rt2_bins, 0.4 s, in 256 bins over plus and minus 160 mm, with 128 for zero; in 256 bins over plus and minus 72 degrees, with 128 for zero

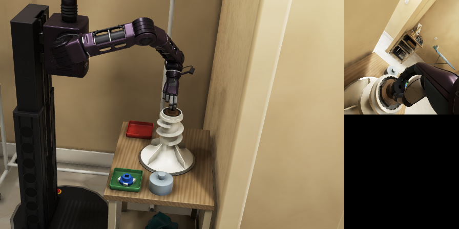R 502 -63 280, 0 0 -100, -4 -100 0, 25, tips 11 20 104, 20 58 105, 6 58 104, -9 33 53, -18 33 48. Base. Camera 472 -1764 1208, 2 87 -50, 99 4 10

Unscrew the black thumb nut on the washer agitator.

0 128 127 128 128 128 168 221 127 114 134 129 136 131 128 135 131 128 128 126 128 128 126 128 128 128
